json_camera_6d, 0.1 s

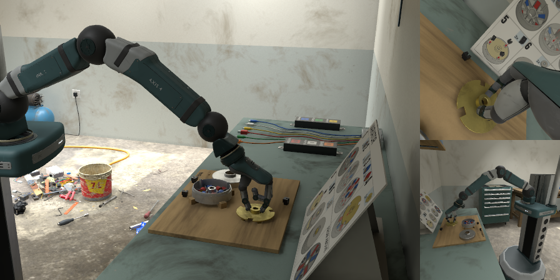R 119 171 1187, -1 95 31, 96 9 -27, 11, tips 15 27 124, 15 63 126, 6 44 68. Base. Camera 1382, 0 -95 -31
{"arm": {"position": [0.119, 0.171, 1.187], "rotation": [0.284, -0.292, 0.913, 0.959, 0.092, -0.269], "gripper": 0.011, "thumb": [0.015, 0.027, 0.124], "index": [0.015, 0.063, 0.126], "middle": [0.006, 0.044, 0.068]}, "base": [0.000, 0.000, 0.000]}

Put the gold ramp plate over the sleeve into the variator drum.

{"arm": {"position": [0.119, 0.164, 1.185], "rotation": [0.284, -0.292, 0.913, 0.959, 0.092, -0.269], "gripper": 0.000, "thumb": [0.016, 0.042, 0.120], "index": [0.017, 0.049, 0.122], "middle": [0.006, 0.043, 0.066]}, "base": [0.000, 0.000, 0.000]}
